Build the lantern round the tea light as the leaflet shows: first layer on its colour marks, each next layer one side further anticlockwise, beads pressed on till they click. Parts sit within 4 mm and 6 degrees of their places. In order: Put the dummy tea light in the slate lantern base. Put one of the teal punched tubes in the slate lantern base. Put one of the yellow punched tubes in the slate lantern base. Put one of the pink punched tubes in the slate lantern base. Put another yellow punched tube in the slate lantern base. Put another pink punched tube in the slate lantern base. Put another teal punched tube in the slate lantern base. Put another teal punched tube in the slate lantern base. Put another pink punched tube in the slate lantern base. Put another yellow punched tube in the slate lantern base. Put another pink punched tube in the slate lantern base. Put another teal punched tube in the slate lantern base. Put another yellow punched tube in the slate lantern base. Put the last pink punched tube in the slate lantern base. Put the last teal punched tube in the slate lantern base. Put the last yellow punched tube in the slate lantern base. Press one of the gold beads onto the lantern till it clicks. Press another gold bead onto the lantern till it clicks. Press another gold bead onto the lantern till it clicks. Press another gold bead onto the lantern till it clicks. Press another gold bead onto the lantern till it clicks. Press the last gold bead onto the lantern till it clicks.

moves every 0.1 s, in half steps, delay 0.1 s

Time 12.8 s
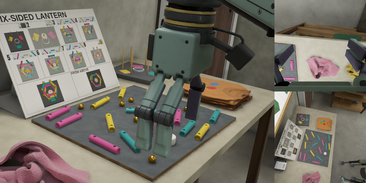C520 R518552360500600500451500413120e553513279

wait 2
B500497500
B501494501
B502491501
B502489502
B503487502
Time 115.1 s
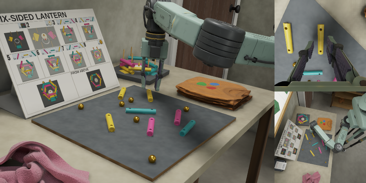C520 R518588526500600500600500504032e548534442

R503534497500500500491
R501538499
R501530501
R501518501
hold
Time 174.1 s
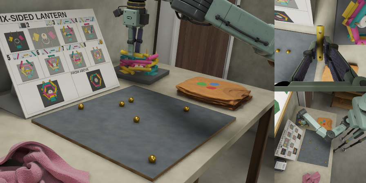C520 R501568560500600500544500590016e536515477

R514490611500468500500e492494602
R517490614501468501500
R514492614501468501500
R513494609501468501500
R513500609501468501500
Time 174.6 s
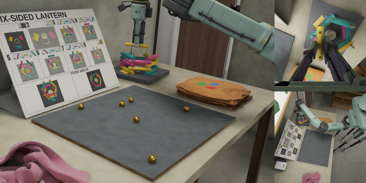C520 R505566590501600500515500599016e534516505

R512508597500472503500
R507518565501482501500
R505522534501492501500
R500518511
hold
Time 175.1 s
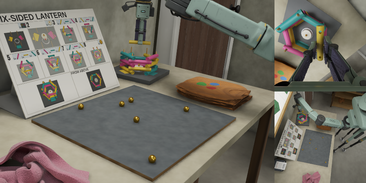C520 R508569611500600500495500600016e538519527

R499500499
hold
R500500500
R500504500
R501510499
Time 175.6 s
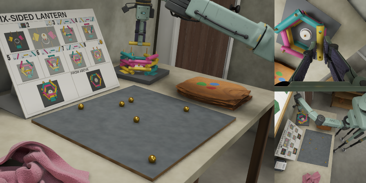C520 R508570612500600500495500600016e537519527

R501516499
R500518500
R499522501
R500526500
R500526500
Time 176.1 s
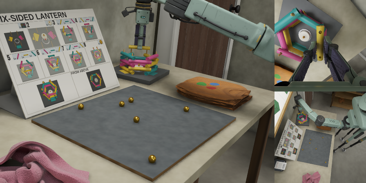C520 R508574612500600500495500600016e537521527

R500522500
R500512500
R500504500
hold
hold
R500502500500500500510
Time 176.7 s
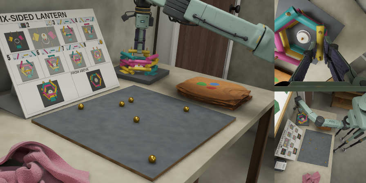C520 R508578612500600500495500600016e536523526

R500502500500500500509
hold
hold
R500492500
R500478500
